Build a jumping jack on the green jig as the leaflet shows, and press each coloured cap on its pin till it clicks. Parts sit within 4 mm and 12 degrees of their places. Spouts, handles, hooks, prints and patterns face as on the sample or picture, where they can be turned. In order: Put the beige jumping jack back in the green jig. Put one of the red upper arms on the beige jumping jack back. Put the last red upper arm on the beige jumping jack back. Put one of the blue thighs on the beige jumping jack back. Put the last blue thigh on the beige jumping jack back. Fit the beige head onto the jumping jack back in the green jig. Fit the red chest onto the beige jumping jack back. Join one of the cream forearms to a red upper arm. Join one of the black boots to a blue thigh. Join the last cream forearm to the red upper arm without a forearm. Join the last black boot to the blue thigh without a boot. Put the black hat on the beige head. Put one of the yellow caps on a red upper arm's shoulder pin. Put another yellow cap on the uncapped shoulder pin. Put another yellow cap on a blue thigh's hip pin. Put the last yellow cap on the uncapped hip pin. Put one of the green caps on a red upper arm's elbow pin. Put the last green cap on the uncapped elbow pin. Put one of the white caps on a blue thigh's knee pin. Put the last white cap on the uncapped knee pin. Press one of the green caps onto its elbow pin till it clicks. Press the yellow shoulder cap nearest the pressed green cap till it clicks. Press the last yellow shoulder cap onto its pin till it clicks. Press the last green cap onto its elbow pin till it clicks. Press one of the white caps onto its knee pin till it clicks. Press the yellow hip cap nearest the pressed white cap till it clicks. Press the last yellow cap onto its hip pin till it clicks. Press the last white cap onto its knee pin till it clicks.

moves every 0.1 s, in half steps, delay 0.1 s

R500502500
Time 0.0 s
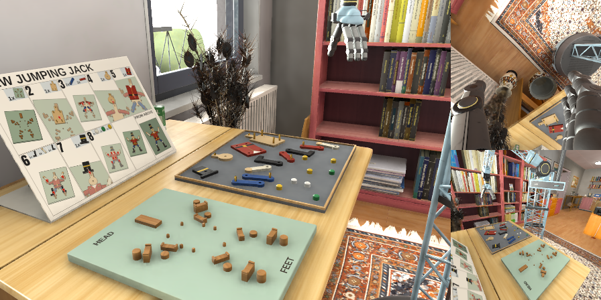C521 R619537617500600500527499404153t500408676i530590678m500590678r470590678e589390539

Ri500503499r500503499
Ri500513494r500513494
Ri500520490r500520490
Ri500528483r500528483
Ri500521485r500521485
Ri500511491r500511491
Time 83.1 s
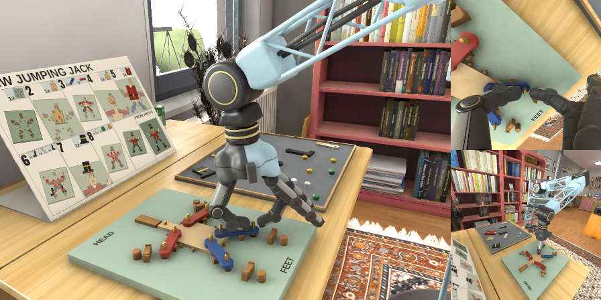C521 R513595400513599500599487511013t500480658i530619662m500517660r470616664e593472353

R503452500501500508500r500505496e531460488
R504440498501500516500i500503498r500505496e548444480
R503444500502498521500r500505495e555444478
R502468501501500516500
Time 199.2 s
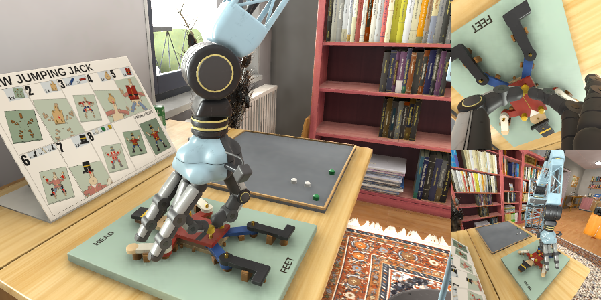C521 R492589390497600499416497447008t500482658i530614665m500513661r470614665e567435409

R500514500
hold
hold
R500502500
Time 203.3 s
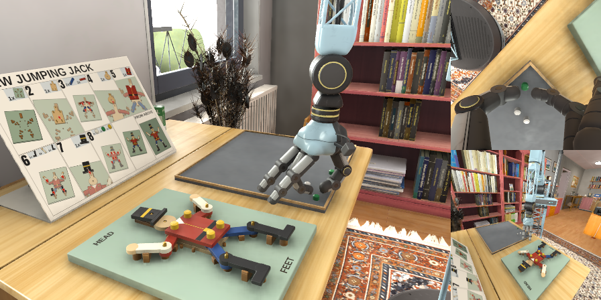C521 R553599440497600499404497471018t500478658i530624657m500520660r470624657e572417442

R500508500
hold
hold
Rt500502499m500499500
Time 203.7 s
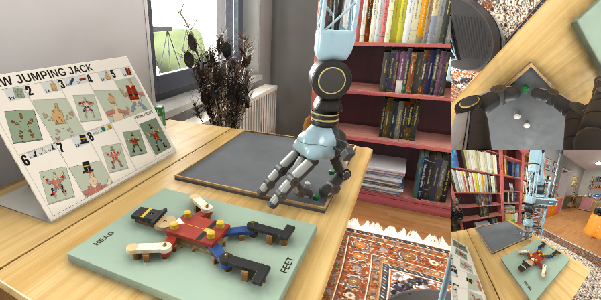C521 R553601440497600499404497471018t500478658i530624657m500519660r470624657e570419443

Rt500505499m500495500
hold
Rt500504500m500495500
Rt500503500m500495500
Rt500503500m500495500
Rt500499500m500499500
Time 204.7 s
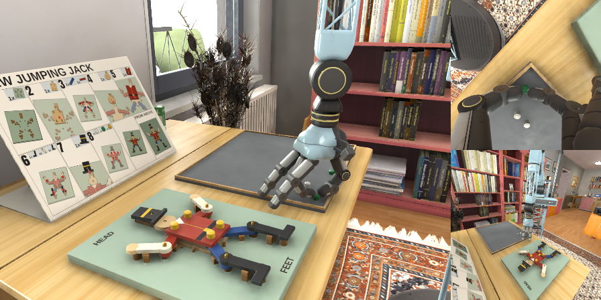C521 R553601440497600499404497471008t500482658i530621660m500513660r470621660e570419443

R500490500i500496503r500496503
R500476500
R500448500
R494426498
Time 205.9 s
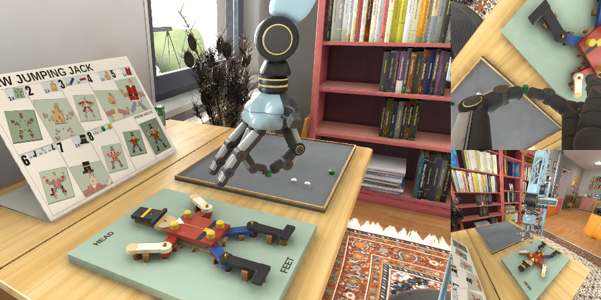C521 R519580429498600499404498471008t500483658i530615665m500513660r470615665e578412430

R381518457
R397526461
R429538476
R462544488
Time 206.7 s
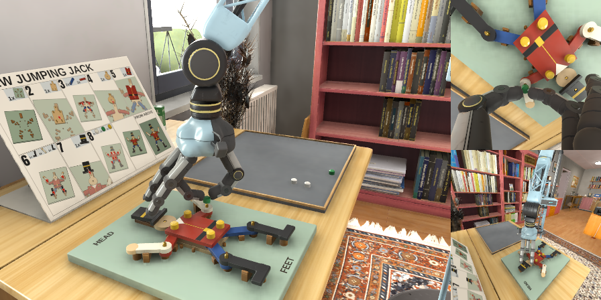C521 R489589418498600499404497471008t500483658i530615665m500513660r470615665e565433422

R500508500
R499514502
R499516502
R500514500
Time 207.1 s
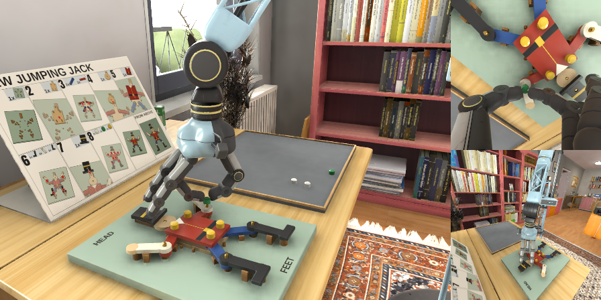C521 R489590418497600499404497471008t500483658i530615665m500513660r470615665e564433422

hold
R500504500
hold
hold
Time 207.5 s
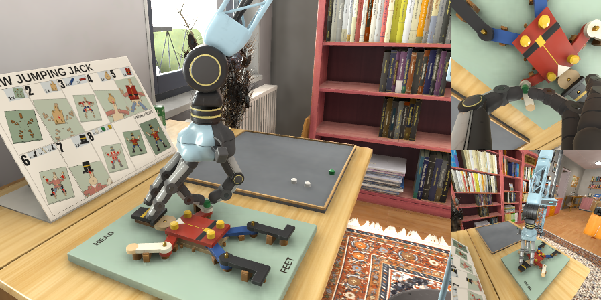C521 R489592418497600499404497471008t500483658i530615665m500513660r470615665e564434422

Rt500501499m500499499
R500504500t500501500m500499500
Rt500499500m500501500
hold
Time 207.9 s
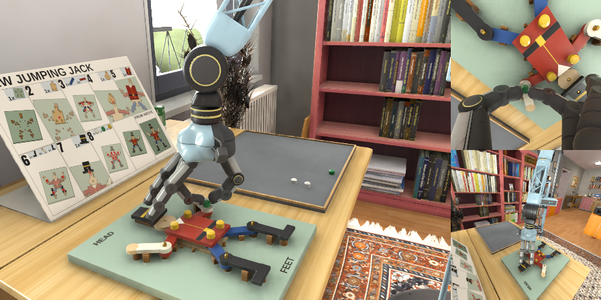C521 R489592418497600499404497471008t500483658i530615665m500514660r470615665e564434422

Rt500498500m500502500
Rt500498500m500502500
Rt500495500i500502499m500505500r500502499
R502500501t500497500i500506496r500506496
R507480505500502500500i500507494r500507494
R516456512500508500500i500506495r500506495
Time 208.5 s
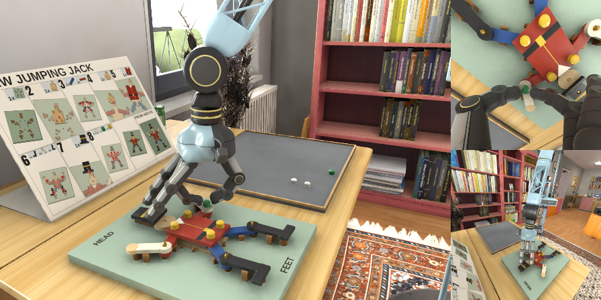C521 R489592418497600499404497471016t500479658i530618663m500518660r470618663e564434422

R547448534500526500500i500505496r500505496
R581460558500544497500
R606480575500556497500
R617492584500562497500
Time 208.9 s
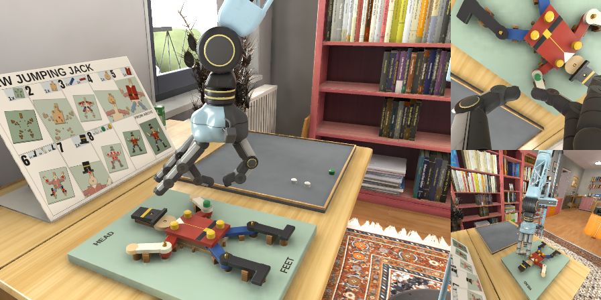C521 R498583424497600500401497487018t500478658i530622659m500519660r470622659e570424423

R622502584501566498500
R622506587501566498500
R621510586500566497500
R621510589500566497500
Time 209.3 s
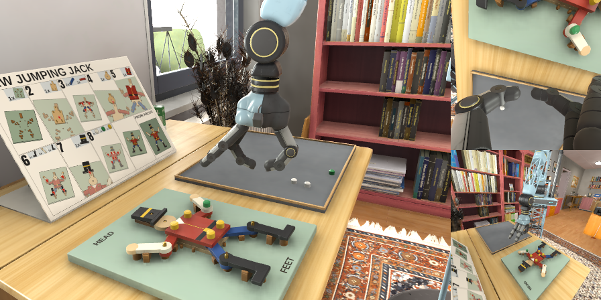C521 R522582441497600501405497532018t500478658i530623659m500519660r470623659e578413429

R619510587501564498500
R619514585501564498500
R608516577501558498500
R598518570501552498500e515482558
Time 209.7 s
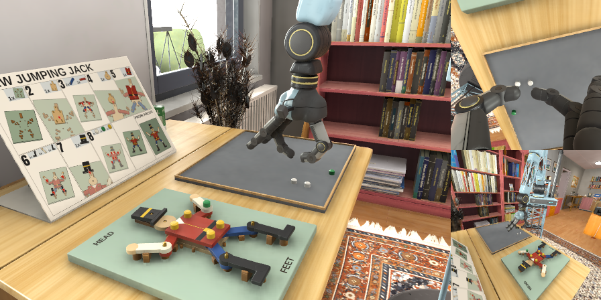C521 R547583459498600502430497571018t500478658i530623659m500519660r470623659e581407441

R583518559501544498500e514486556
R568522546501536498500e510492561
R557524541500528500500e510498566
R548528536500524500500e508502572
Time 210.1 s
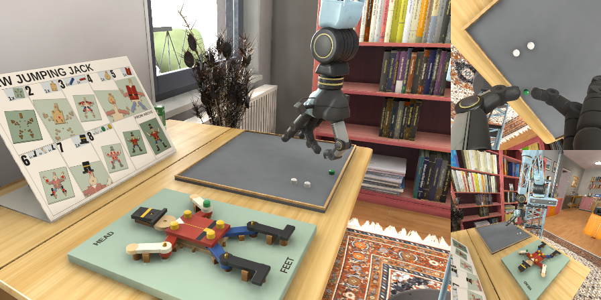C521 R565587471499600503457497590018t500478658i530623659m500519660r470623659e582406457

R539538528500520500500e500514576
R528546520500514500500e492524566
R513534506e494514533
R504516501e504498505
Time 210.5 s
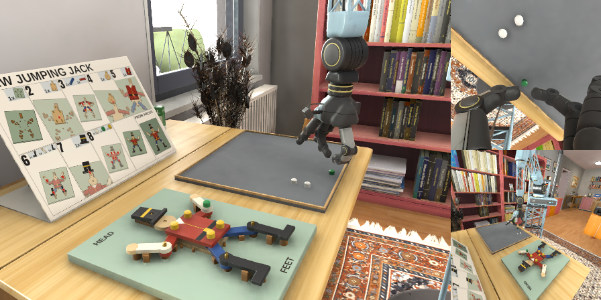C521 R572593476499600503470497595018t500478658i530623659m500519660r470623659e581411474

Re509484487
hold
hold
R500516500
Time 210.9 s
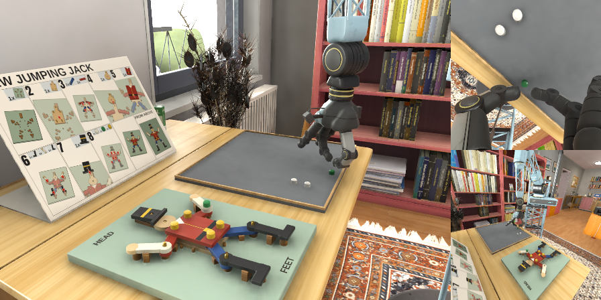C521 R572595476499600503470497595018t500478658i530623659m500519660r470623659e580412477

R500528500e495510514
R500534500e493516520
R500528500e498510516
R503518500e504500505
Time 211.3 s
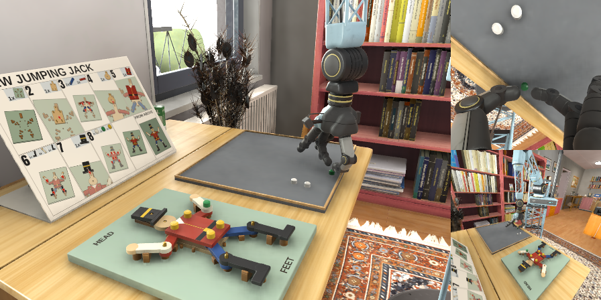C521 R572599476499600503470497595018t500478658i530623659m500519660r470623659e577416481

R500508500500500500500e508490496
hold
hold
Rt500502500m500498500
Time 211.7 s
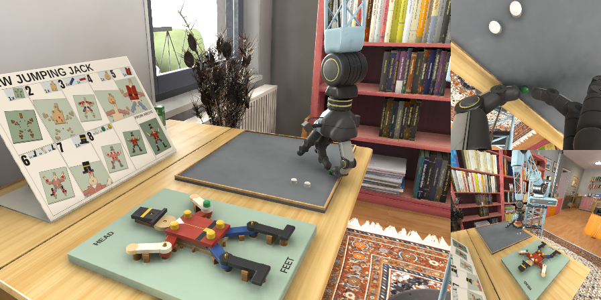C521 R572601476499600503470497595018t500478658i530623659m500519660r470623659e577418483

Rt500506500m500495500
Rm500495500
Rm500495500
Rt500504500m500495500
Rt500500499m500498500
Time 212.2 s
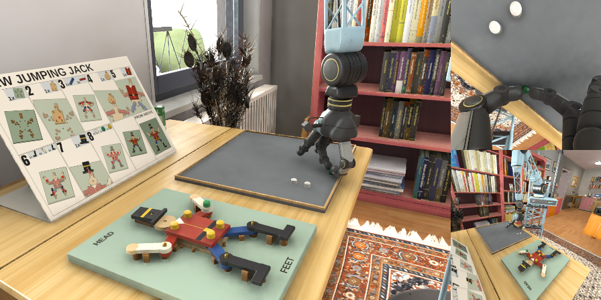C521 R572601476499600503470497595008t500483658i530623659m500515660r470623659e577418483

Ri500501499m500497498r500501499
Ri500499501r500499501
Rt500502499i500498502m500496498r500498502
Ri500498502m500497499r500498502
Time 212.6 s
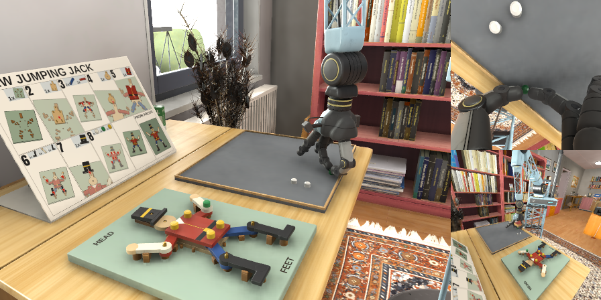C521 R572601476499600503470497595008t500482658i530622660m500513660r470622660e577418483

R502500501
R502492501
R501480498
R495460494
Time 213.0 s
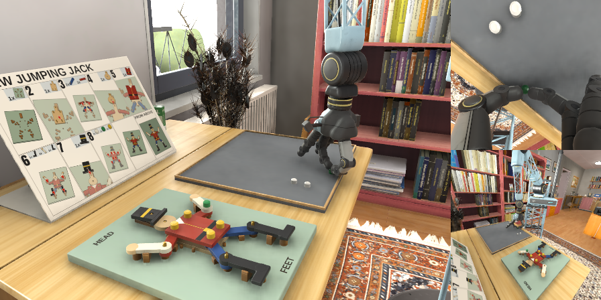C521 R572600477499600503470497595008t500483658i530619662m500514661r470619662e577418482

R488446486
R475452477
R467470467
R461482462e510476387
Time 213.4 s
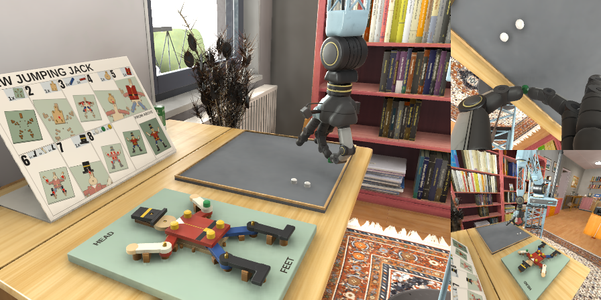C521 R570590474499600503470497595008t500483658i530619662m500514661r470619662e582408468

R457484460e510480397
R449484451e511484398
R435484439e515488400
R427486431e517492407
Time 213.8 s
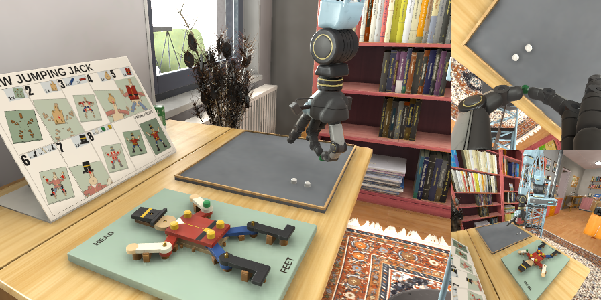C521 R561586466499600503471497596008t500483658i530619662m500514661r470619662e581406449

R416484421e517496414
R405484413e515502410
R399486408
R398490405
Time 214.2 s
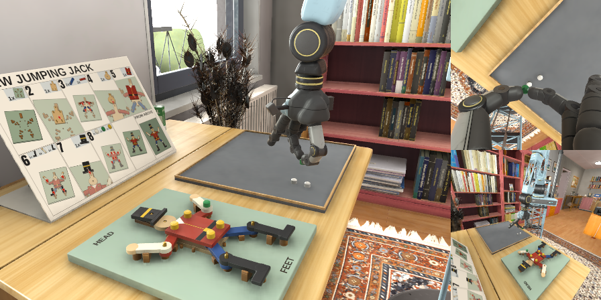C521 R544582450500600503471497596008t500483658i530619662m500514661r470619662e582407431

R398494405
R398498405
R398500405
R400502406
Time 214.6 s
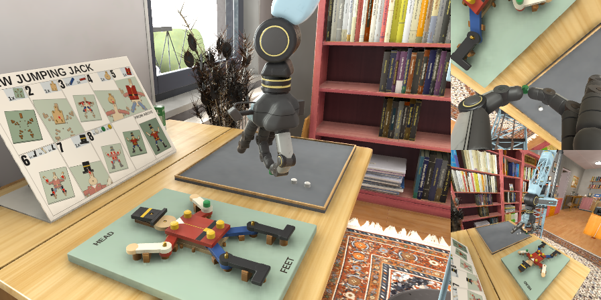C521 R523580431500600504471497596008t500483658i530619662m500514661r470619662e581414413

R400502406
R400504406
R397502407
R400504409
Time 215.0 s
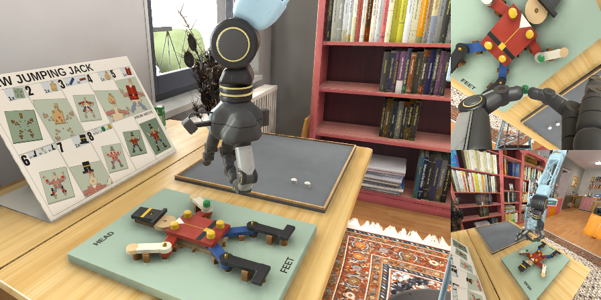C521 R502580412500600504471496596008t500483658i530619662m500514661r470619662e577426401

R405508413
R412514417
R419522425
R432530440
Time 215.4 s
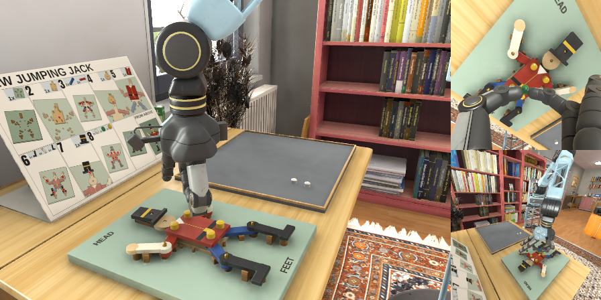C521 R482581394500600504471496595008t500483658i530619662m500514661r470619662e572441393

R458540463
R480540483
R493526495
R497510500
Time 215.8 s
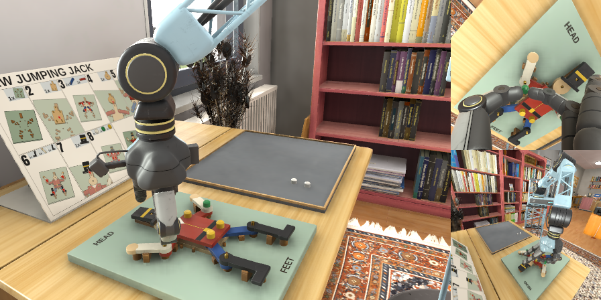C521 R472588385500600504471496595008t500483658i530619662m500514661r470619662e567454390

hold
hold
R500508500
R500514500
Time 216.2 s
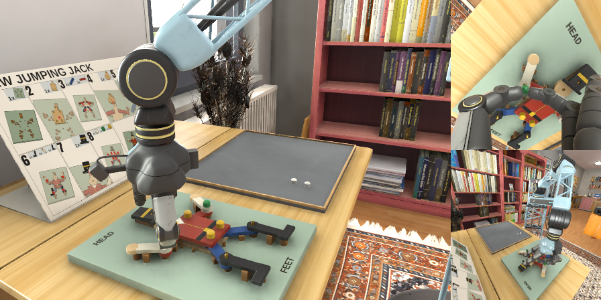C521 R472589385499600504471496596008t500483658i530619662m500514661r470619662e567455390

R500516500
R500512500
R500508500
hold
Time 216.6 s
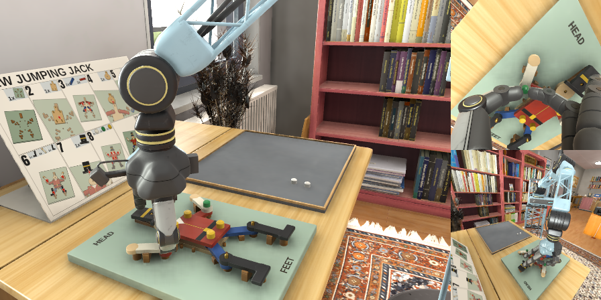C521 R472591385499600504471496595008t500483658i530619662m500514661r470619662e566456390

hold
hold
R500504500t500501500i500500499m500498499r500500499
Rt500499500m500499500
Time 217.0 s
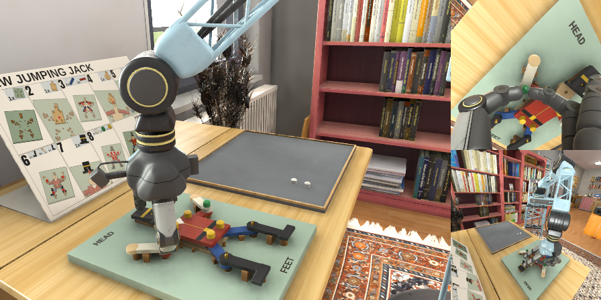C521 R472592385499600504471496596008t500483658i530619662m500514661r470619662e566456390

Ri500501500m500501500r500501500
Rt500499500
Rt500498500m500502500
Rm500502500
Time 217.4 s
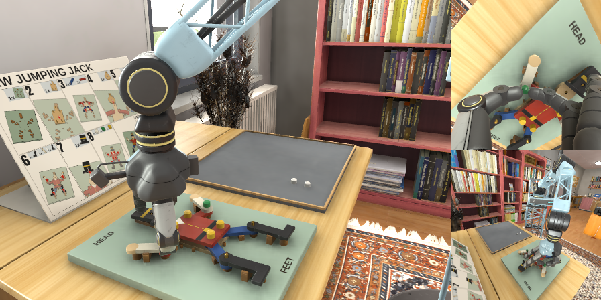C521 R472592384499600504471496596009t500482658i530617663m500514661r470617663e566457390

Rt500495500i500502499m500506500r500502499
R502500501t500497500i500504497r500504497
R505482506i500504496r500504497
R514460515i500503497r500503497
R541450539t500500499i500504497r500503497
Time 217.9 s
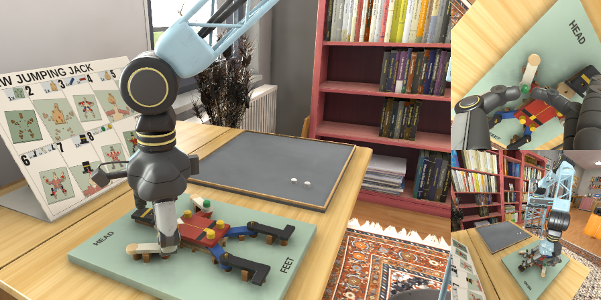C521 R472591385499600504471496596018t500478658i530621660m500520661r470621660e566455390

R570460564i500503497m500500499r500504497
R589476585i500504496r500505496
R598488594r500503497
R604496596
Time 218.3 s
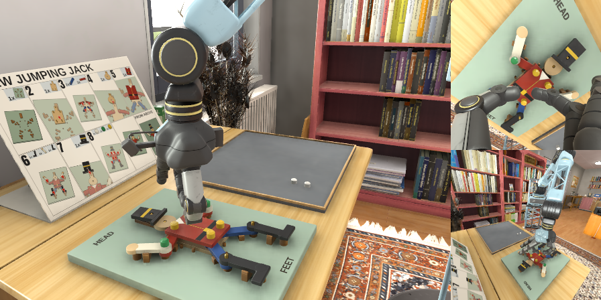C521 R485582396498600503471496596019t500478658i530623659m500520660r470624658e572439394

R605500597r500501499
R606502600
R605502601r500504496
R604502599r500503497
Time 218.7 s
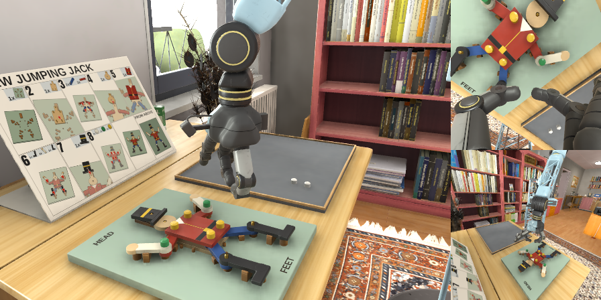C521 R506582416498600503470497595019t500478658i530624657m500520660r470622659e578423404

R604502599
R604504599
R602504598
R596510593
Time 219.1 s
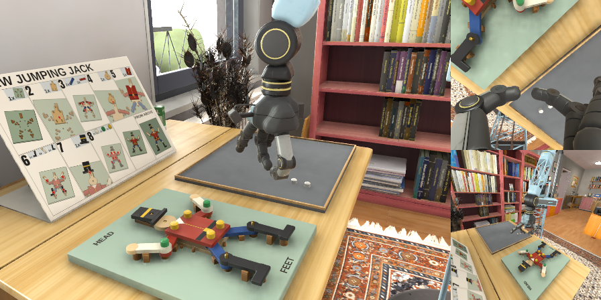C521 R528582436498600503470497595019t500478658i530624657m500520660r470622659e581412419

R591518587
R578536573
R563548560
R539556538
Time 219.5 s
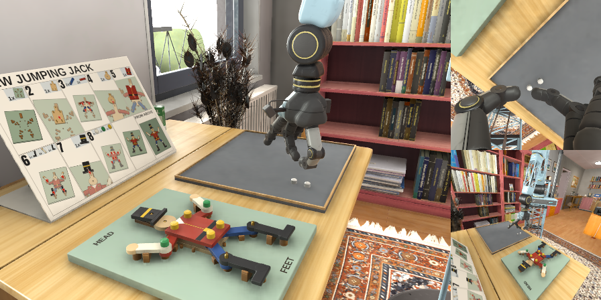C521 R546585453499600503470497595019t500478658i530624657m500520660r470622659e581408436

R517554517
R505538503
hold
hold
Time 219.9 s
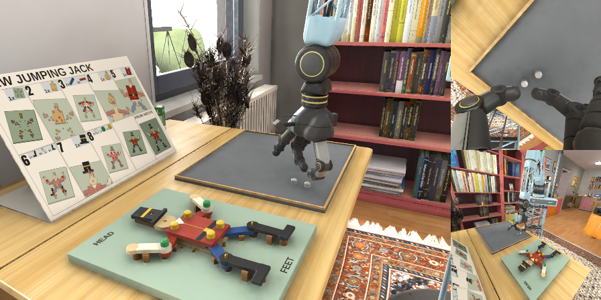C521 R552595458499600503470497595019t500478658i530624657m500520660r470622659e574415445

hold
R500516500
R500528500
R500534500
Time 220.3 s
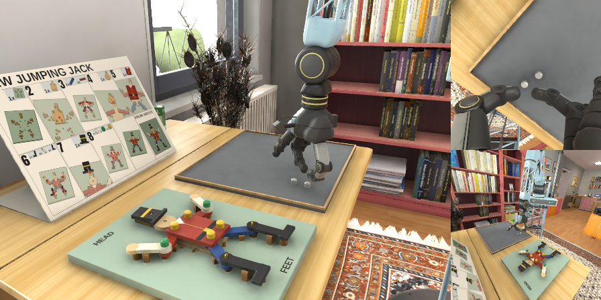C521 R551596458499600503470497595019t500478658i530624657m500520660r470622659e573415446

R500528500
R502516501
hold
hold
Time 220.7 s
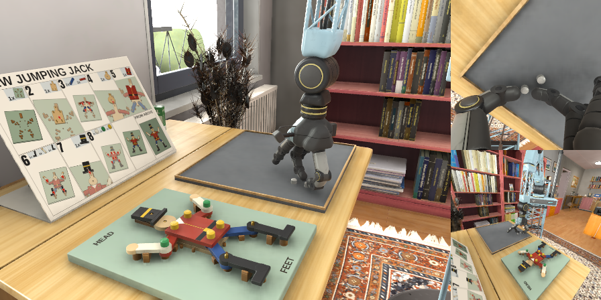C521 R551601458499600503470497595019t500478658i530624657m500520660r470622659e570420448

hold
Rt500501500m500499500r500502498
Rt500505500m500495500
hold
Rm500495500r500503497
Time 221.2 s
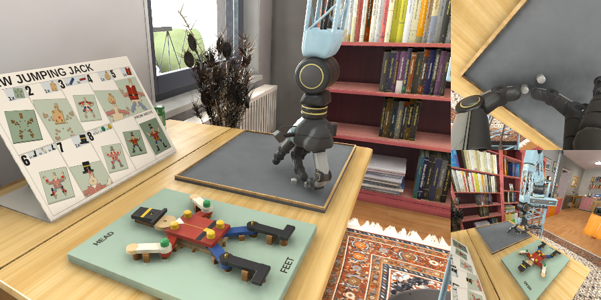C521 R552601458499600503470497595014t500481658i530624657m500518660r470621660e570420448

Rt500503500m500495500
Rt500503500m500495500
Rt500499500m500499500
Rt500500499i500497503m500498498r500502498
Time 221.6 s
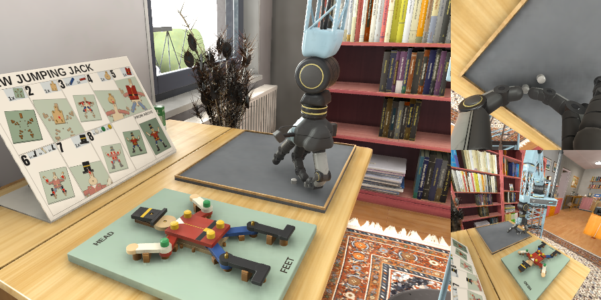C521 R552601458499600503470497595008t500483658i530624657m500514661r470621661e570420448

R500504500i500495505r500500499
Rt500502499i500493506m500497499r500499500
R500500500i500496504
R500492500r500503498
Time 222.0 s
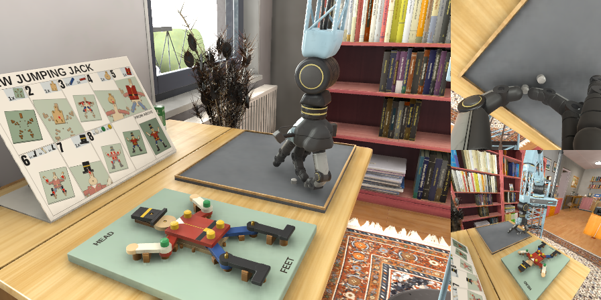C521 R552601458499600503470497595008t500482658i530619662m500513660r470616665e570420448

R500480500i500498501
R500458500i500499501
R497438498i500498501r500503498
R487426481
